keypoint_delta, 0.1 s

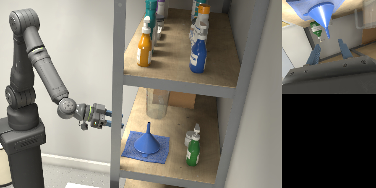R -38 800 1182, 96 28 11, -10 -4 99, 56. Camera 936, 3 49 87, 100 -6 0

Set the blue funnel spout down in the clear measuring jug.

R516525494505475498505481498
